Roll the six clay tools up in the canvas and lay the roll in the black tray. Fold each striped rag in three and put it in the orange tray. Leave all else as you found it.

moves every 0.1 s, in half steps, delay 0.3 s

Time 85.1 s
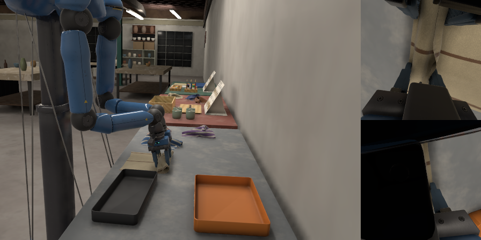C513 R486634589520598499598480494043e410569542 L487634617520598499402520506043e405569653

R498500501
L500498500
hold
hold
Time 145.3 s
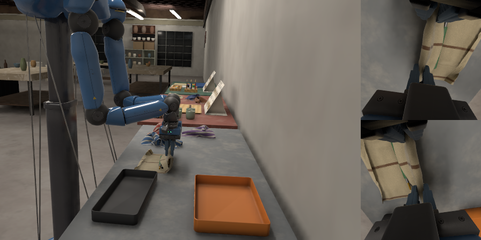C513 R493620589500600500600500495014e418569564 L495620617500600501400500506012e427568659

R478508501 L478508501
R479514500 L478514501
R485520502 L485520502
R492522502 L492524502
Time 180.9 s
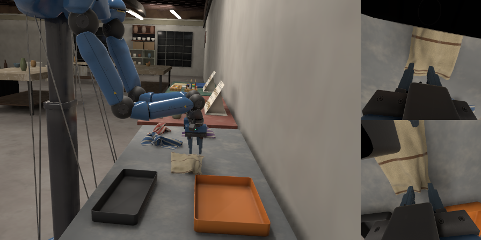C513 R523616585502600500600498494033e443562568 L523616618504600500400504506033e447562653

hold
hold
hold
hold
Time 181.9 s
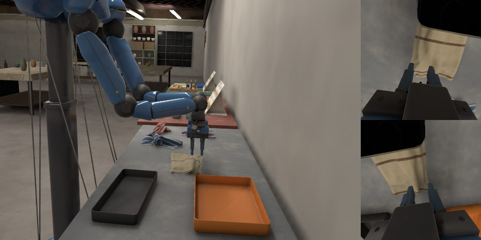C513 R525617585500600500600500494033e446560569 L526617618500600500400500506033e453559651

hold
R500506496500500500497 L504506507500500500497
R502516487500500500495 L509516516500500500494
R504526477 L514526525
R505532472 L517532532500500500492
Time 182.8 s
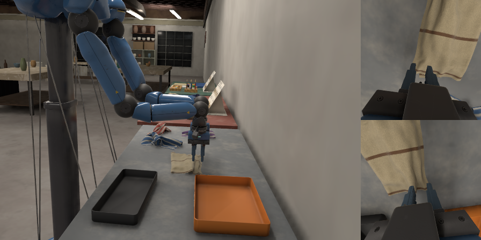C513 R526624580500600500600500494028e447560567 L530624624499600500400500506025e455558652

R501526490 L506526511
R502524495 L503524505
R500522500 L501522502
R500518500 L500518500
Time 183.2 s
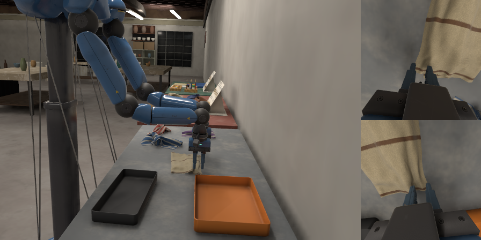C513 R526631576500600500600500494024e448560566 L532631629500600500400500506025e458557653

R498512501 L498514501
R500508500 L497512499
R500506500
hold
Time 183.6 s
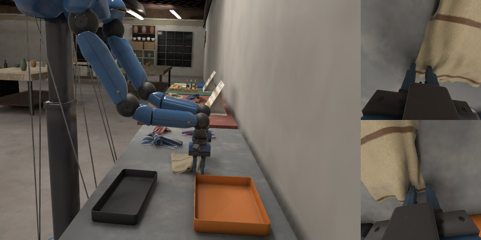C513 R526635576500600500600500495024e449559566 L533635629500600500400500506025e459556653

hold
hold
hold
hold
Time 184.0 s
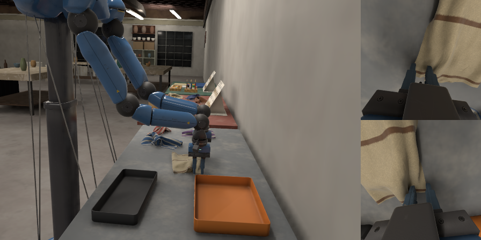C513 R526636576500600500600500495024e449559566 L533635629500600499400500506025e460555653

hold
R502502499
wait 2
R500502500500500500496 L496512500502500499495
R497502499500500500490 L494512501502500499491
R497502499500500500490 L491512500
R496502500 L493510499500500500496
L496502500
R496502500500500500493 L494502501500500500494
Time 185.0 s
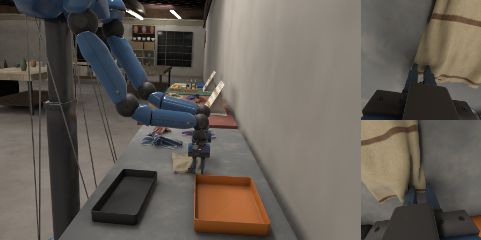C513 R526636576500600500600500494024e449559566 L532635629499600500400499506016e459556653

R493502499500500500493 L491502500500500500494
R491502500 L491502500500500500495
R494502501498500501495
hold
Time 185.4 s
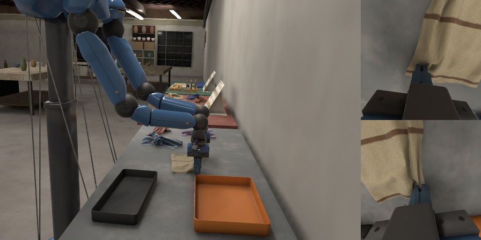C513 R525636576500600500600500494004e448560566 L531636629500600500400500506003e458557653

hold
hold
L498498501500500500510
L501494502
L505488502
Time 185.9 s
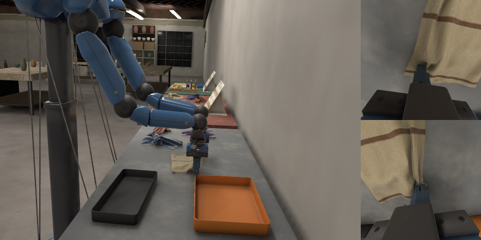C513 R524636576500600500600500494001e446560566 L530636629500600500400500506000e457557654

L506484503500500500512
L510488506
L516494507
L514504504
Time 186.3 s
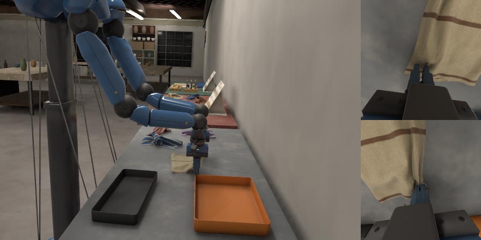C513 R524636576500600500600500494001e446561566 L531634630500600500400500506017e457557654

L505512502
L501512502
L500510500500500500503
L500508500
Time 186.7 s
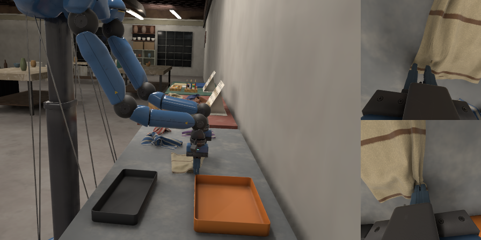C513 R524636576500600500600500494001e446560566 L533634631500600500400500506018e459556654

L502506499
hold
L500504500499500498497
hold
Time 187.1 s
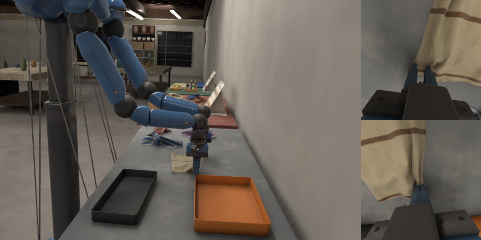C513 R524636576500600500600500494001e446560566 L533636631499600500400499506021e460555654

hold
L500504500500500500496
L500504500500500500508
L500504500502500499503
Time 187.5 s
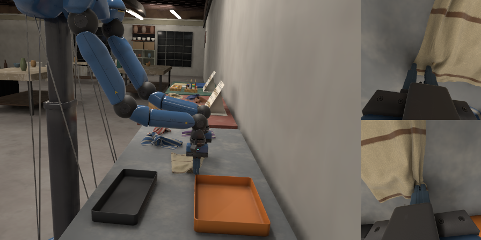C513 R524636576500600500600500494001e446560566 L534636631500600500400500506021e460556654

hold
hold
hold
L497504499500500500494
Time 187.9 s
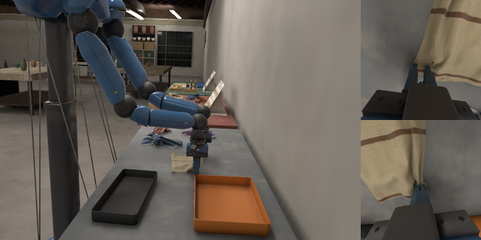C513 R524636576500600500600500494001e446560566 L533636631500600500400500506020e460555654

L496504500500500500490
L494504501500500500490
L494504501500500500490
L491504500500500500495
L489504501500500500495
hold
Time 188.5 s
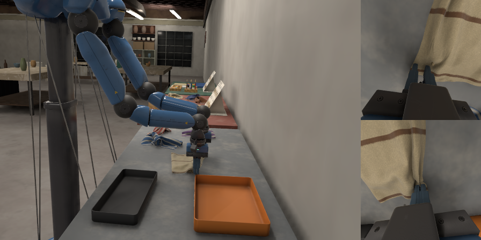C513 R524636576500600500600500494001e446560566 L533636631500600500400500506011e459556654

L496504500
hold
hold
L498498501499500503507
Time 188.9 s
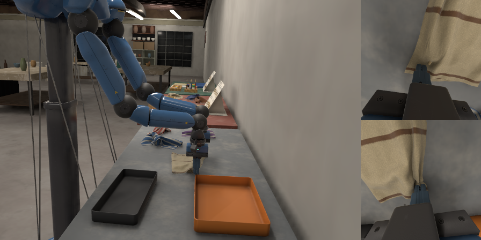C513 R524636576500600500600500494001e446560566 L532636631500600500400500506000e458557654

L501494502499500503516
L506488503
L508486502501500502526
L508490502500500504500
L508494502500500504506
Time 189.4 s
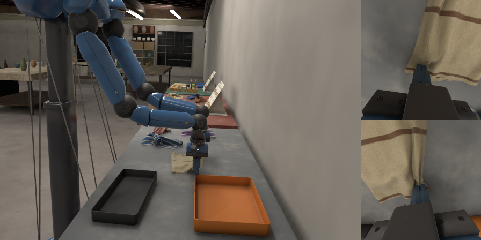C513 R524636576500600500600500494001e446561566 L532635631499600500400499506000e458557654

L508498502
L505498502
hold
L500500500
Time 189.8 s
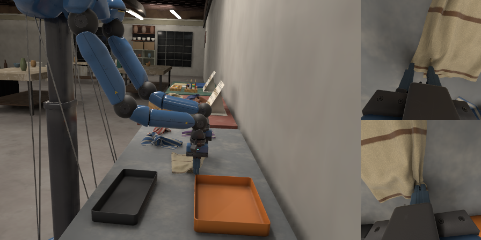C513 R524636576500600500600500494001e446560566 L533633632497600500400497506032e461555654

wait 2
L500504500
L500508500
L500510500
L499512498
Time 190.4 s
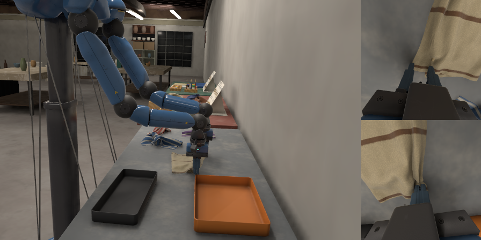C513 R524636576500600500600500494001e446560566 L534633632497600500400497506032e461555654

L499510498
L500506500
L500504500
hold
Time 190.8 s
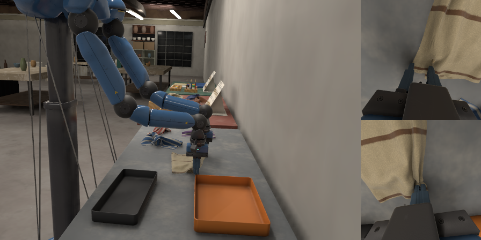C513 R524636576500600500600500494001e446560566 L534635632497600500400497506032e462554654

hold
L498504501501500502494
L496504500501500502490
L496504500500500500490
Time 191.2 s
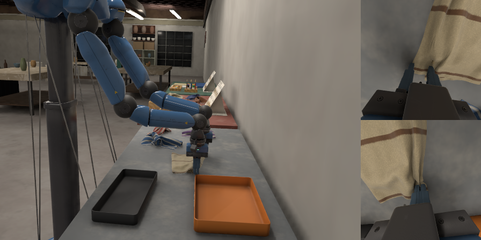C513 R524636576500600500600500494001e446560566 L534636632497600500400497506032e462554654

L494504501498500501490
L492504502
L494504501501500502490
L493504499501500502490
